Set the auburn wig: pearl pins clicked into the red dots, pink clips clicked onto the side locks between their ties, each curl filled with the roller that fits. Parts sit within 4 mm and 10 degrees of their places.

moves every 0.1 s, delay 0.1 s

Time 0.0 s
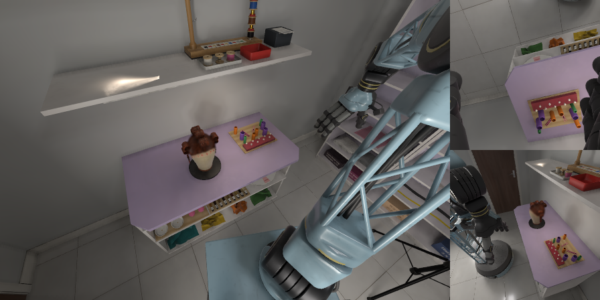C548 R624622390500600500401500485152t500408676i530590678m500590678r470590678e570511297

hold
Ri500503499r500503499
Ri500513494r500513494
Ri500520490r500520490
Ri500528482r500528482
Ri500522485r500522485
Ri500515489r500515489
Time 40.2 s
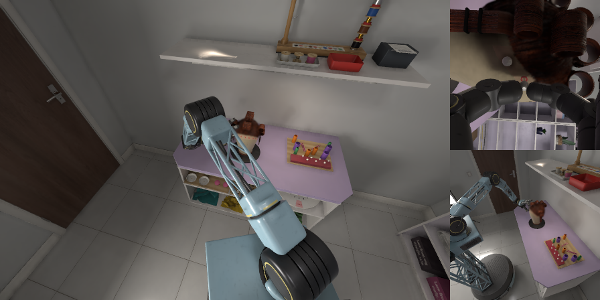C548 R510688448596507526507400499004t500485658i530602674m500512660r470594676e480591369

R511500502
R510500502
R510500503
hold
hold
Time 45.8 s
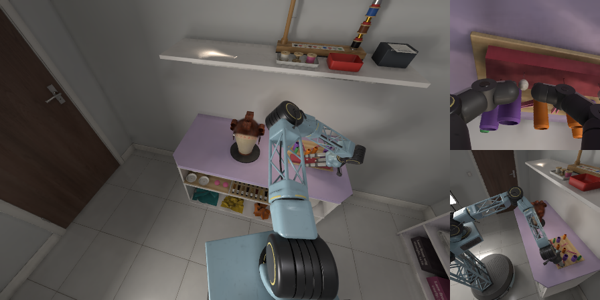C548 R663724421503587550400500507013t500481657i530625657m500517660r470624657e558611390

Rt500501500m500499500
Rt500505500m500495500
hold
Rm500495500
Rt500504500m500495500
Rt500499500m500499500
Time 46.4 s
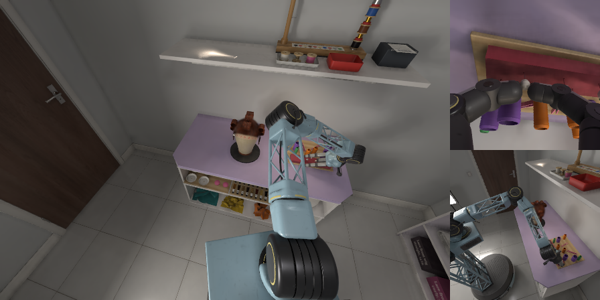C548 R663724421503587550400500507005t500485658i530625657m500513660r470624657e558611390

Rt500501499i500497502m500496498r500498502
Rt500503497i500493506m500493495r500493506
R500499500t500505497i500493506m500491495
R500491500i500492506r500492506
R500483500t500506497i500492506m500491495r500492506
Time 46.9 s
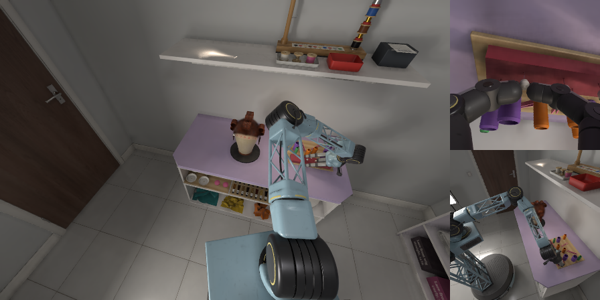C548 R663724421503587549400500507005t500484658i530619662m500512660r470619662e558611390

R499480500501501501500i500492506r500492506
R498481500501504502500i500492505r500492505
R495482501503510505500i500492505r500492505
R490482501505516507500i500492505r500492505e490482497
R485485501506520510500i500492505r500492505
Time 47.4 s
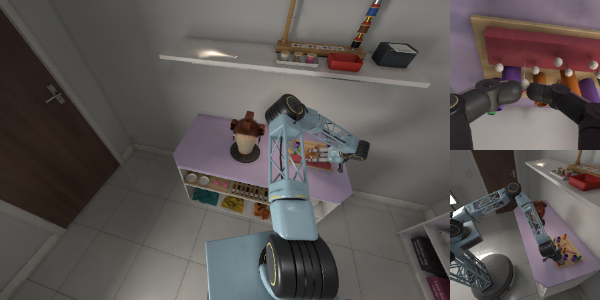C548 R662714422504585552402494518004t500484658i530607670m500512660r470607670e556603389

R480487503506521511500i500492504r500492505
R478489503506521511500i500493504r500493503
R476491503506521512500
R476492503507521512500i500496502
R476493503507521512500r500498501e482479493
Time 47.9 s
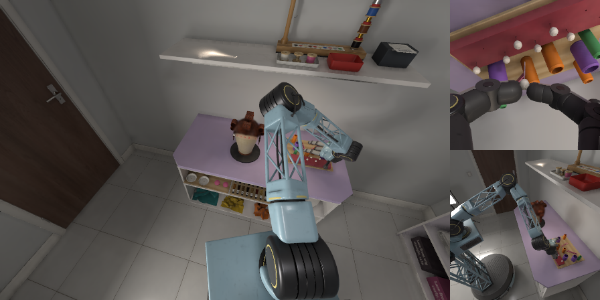C548 R651707423510580560420471552004t500484658i530597676m500512660r470597675e548590386

R475494502507521512500
R474495502507521512500
R475496502507521513500
R475496502508520513500
R474496502508520513500
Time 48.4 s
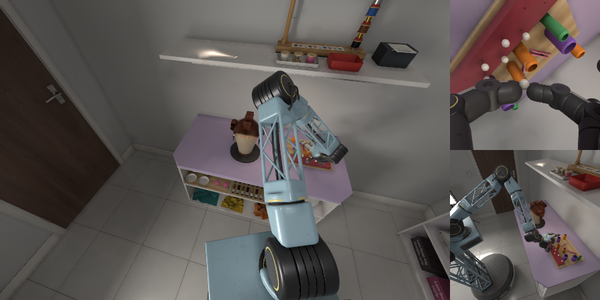C548 R637704425517574565456446572004t500484658i530595676m500512660r470595676e539578381

R473496502508520513500e485482490
R473496502508520513500e485484490
R473497501508519514500e486484490
R472498500509519514500e487484489
R472497501509519514500e487485489
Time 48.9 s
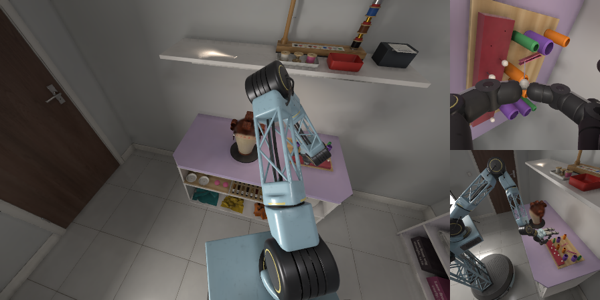C548 R623702426525568569500429570004t500484658i530595676m500512660r470595676e532568375

R472497501509519514500e486486489
R472498500509519514500
R471498500509518514500
R471498499509518514500
R470498499509518514500
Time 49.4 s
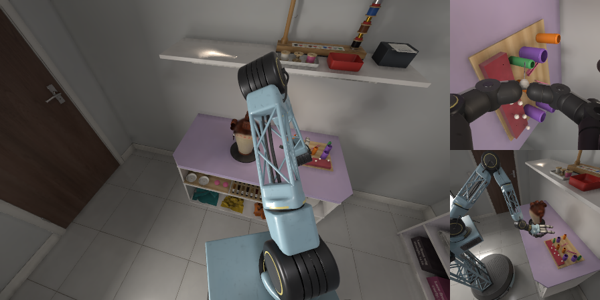C548 R607701426533563570542424549004t500484658i530595676m500512660r470595676e525560369

R469498499510518514500
R469498499510518515500e481493491
R468499497510518515500e481493490
R467499497510518515500
R467499496511518514500
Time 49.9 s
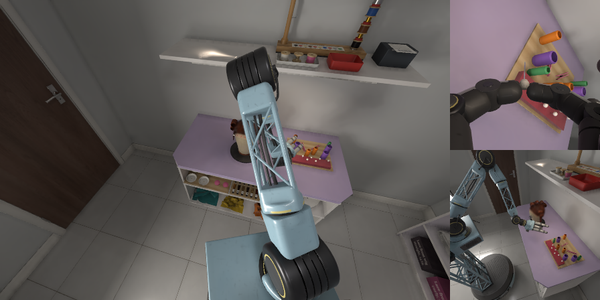C548 R590700425540560569574434514004t500484658i530595676m500512660r470595676e516554364

R466498496511517514500
R465498496511517515500
R464498495511517515500
R462499495511517515500e479495488
R461498495512516515500e479496487
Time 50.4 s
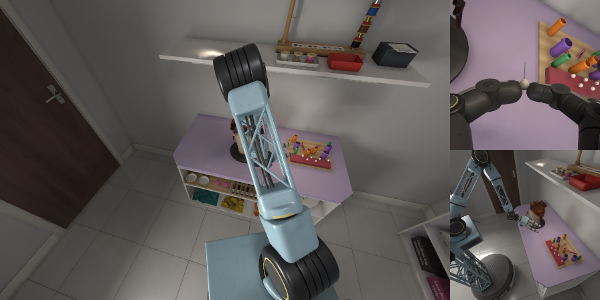C548 R571699422546558568588459475004t500484658i530595676m500512660r470595676e507550357

R460498494512516515500
R459498494512516515500
R457497495512516516500
R455496495512515516500
R453495495513515516500
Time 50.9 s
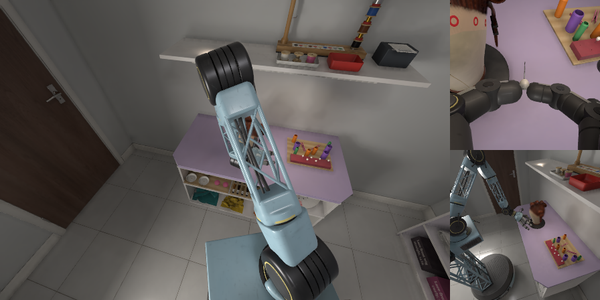C548 R549697419550556566582495443004t500484658i530595676m500512660r470595676e497547350

R450493497513515516500e481495484
R449491500513514516500
R447488504513513516500
R451487507513512515500
R469491505508508509500
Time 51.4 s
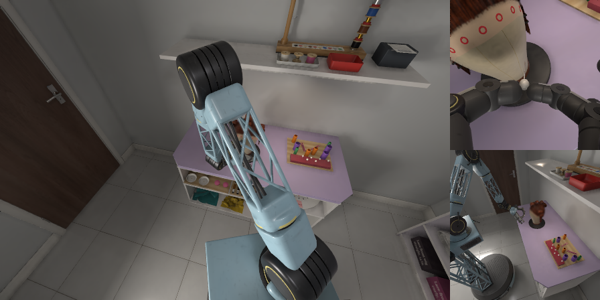C548 R521693419551555566559533427004t500484658i530595676m500512660r470595676e489544341

hold
hold
R502500501500499500500
R500500500
hold
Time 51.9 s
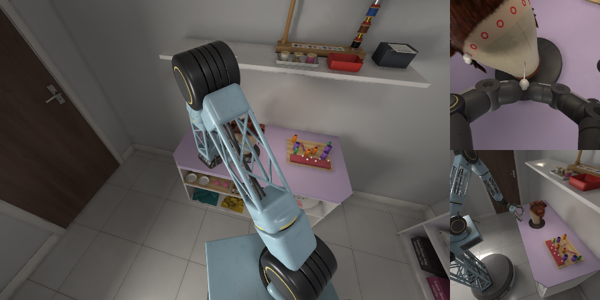C548 R516691420551554566554540426004t500484658i530595676m500512660r470595676e487544339

R497498502501501502500
R481490510506505508500
R465482519511509513500
R467480525511510514500
R479483528509508512500
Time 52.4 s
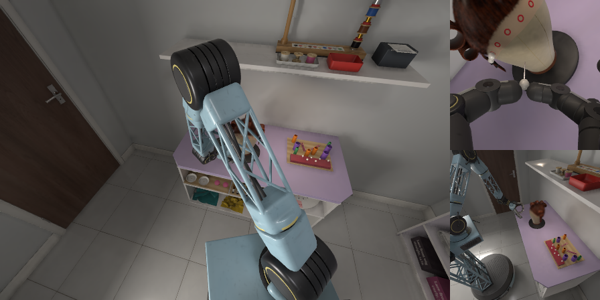C548 R506686426550554568541554427004t500484658i530595676m500512660r470595676e487542338

R497490526507505509500
R508497520504503505500
R509500511502501502500
R504500504
hold
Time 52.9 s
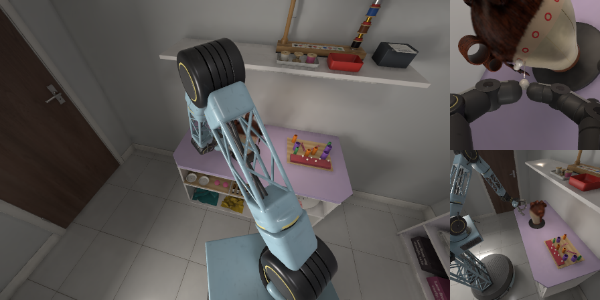C548 R505683436549554569528565429004t500484658i530595676m500512660r470595676e490542340

hold
hold
R502500501t500507496m500491496
R503500501
R504500502
R504500502500501500500
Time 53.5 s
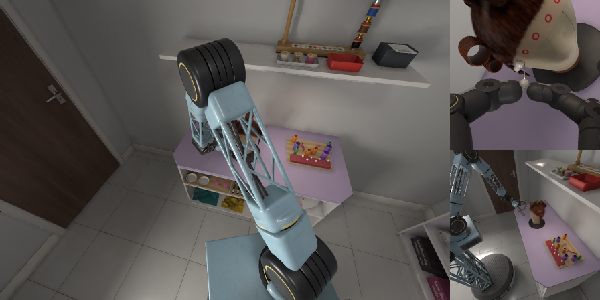C548 R506683436549553569529565429004t500485658i530595676m500512660r470595676e490542340

R504500501500501499500
R504500501
R504500502
R504501503
R503501502
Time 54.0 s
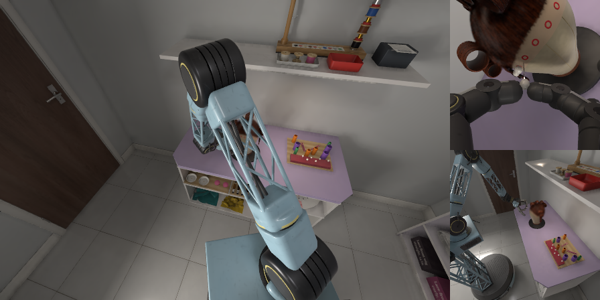C548 R508683437550553568529564429004t500485658i530595676m500512661r470595676e491543341

R502500501
hold
R502500501
R502501501
hold
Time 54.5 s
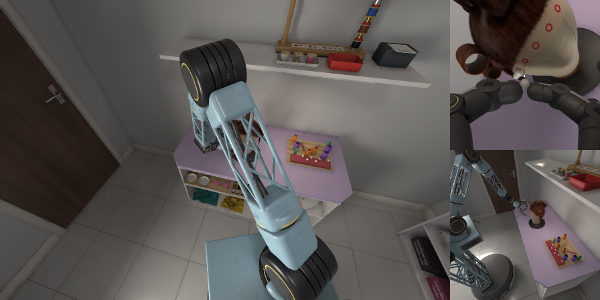C548 R509683438550553568529564429004t500485658i530595676m500512661r470595676e491543341

R501500501t500505497m500492496r500499500
R502500501t500503497m500495497
R503500502t500503498i500503499m500496498r500503499
R503501502i500505498r500505498
R502501501i500505497r500506497
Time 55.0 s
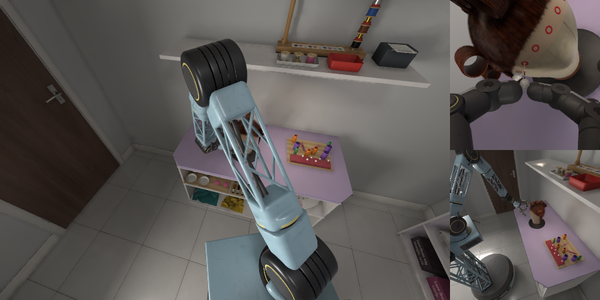C548 R510683439550553568529564429004t500485658i530595676m500512660r470595676e491543342

R501500500i500504498r500504498
hold
Ri500503499r500503499
hold
R502500501
R504501503
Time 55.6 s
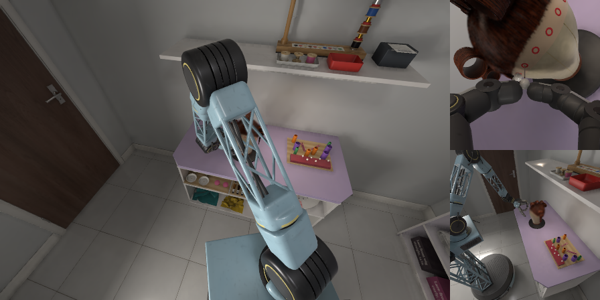C548 R511684439550553568529564429004t500485658i530603673m500512661r470603673e491543342

R505501504i500501499m500495498e498503501
R506501503
R506501503i500500499
R506501503i500498501
R506502504t500504498i500496502m500494497r500498501
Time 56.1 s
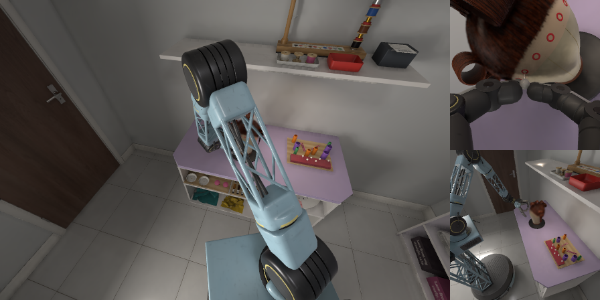C548 R513684441550553568529565429004t500485658i530603672m500512660r470603673e491544343

R507502504500501500500i500495503m500493497r500497501
R509502505t500505497i500495502m500492496
R509502504t500506497i500496502m500491495r500496502
R508502504i500497501m500490495r500495502
R507502504i500498501
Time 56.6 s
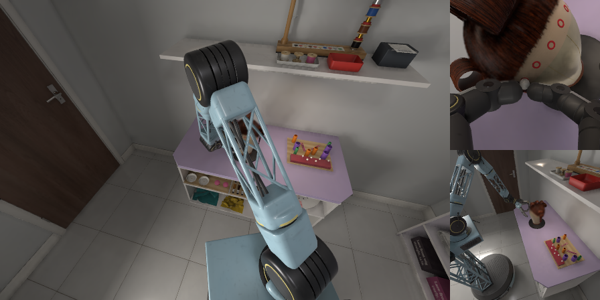C548 R516684442550553568528565429004t500485657i530597675m500512660r470599675e492544344

R507502504
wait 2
Rt500503499m500494498
R505501501t500501500m500499500
R500499493498500502500t500499500m500501500
R497497482496500505500
